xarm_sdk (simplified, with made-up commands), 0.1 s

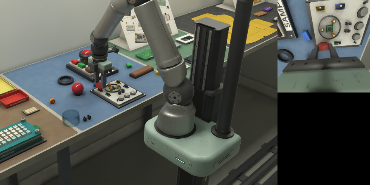R 75 -418 47, 1 0 -100, -1 100 0, 35. Base. Camera 1028 763 883, -62 -61 -50, -71 70 3
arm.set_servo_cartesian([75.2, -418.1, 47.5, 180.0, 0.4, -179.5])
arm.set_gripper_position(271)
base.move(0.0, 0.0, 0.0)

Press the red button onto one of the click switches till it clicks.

arm.set_servo_cartesian([75.2, -418.0, 40.5, 180.2, 0.0, -180.0])
arm.set_gripper_position(0)
base.move(-0.2, 0.0, 0.0)
